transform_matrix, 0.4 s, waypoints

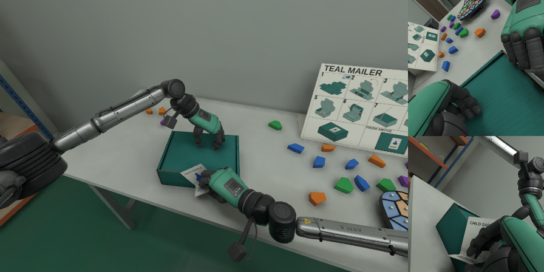R 401 49 60, 36 45 -81, 50 64 58, 8, tips 16 34 123, 23 57 125, 6 58 124, -10 41 63, -21 39 57. L 537 64 100, 5 4 -100, -1 100 4, 31, tips 15 -24 124, 20 -70 125, 4 -70 125, -13 -70 122, -27 -72 109. Base. Head 8 36. Camera 141 13 519, 72 11 -69, 14 -99 -2
right matrix: -0.789 0.496 0.363 0.401 0.615 0.644 0.455 0.049 -0.008 0.582 -0.813 0.060; gripper: 0.008; thumb: 0.016 0.034 0.123; index: 0.023 0.057 0.125; middle: 0.006 0.058 0.124; ring: -0.010 0.041 0.063; little: -0.021 0.039 0.057
left matrix: -0.998 -0.005 0.055 0.537 -0.003 0.999 0.044 0.064 -0.055 0.044 -0.998 0.100; gripper: 0.031; thumb: 0.015 -0.024 0.124; index: 0.020 -0.070 0.125; middle: 0.004 -0.070 0.125; ring: -0.013 -0.070 0.122; little: -0.027 -0.072 0.109
base: 0.000 0.000 0.000
head: 0.143 0.630

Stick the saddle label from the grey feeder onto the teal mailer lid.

right matrix: -0.786 0.500 0.365 0.403 0.618 0.642 0.453 0.049 -0.008 0.581 -0.814 0.060; gripper: 0.000; thumb: 0.016 0.040 0.122; index: 0.023 0.054 0.124; middle: 0.006 0.056 0.123; ring: -0.010 0.041 0.059; little: -0.021 0.040 0.054
left matrix: -0.999 -0.001 0.047 0.503 0.001 0.999 0.054 0.065 -0.047 0.054 -0.997 0.094; gripper: 0.033; index: 0.022 -0.072 0.126; little: -0.028 -0.073 0.109
head: 0.141 0.629
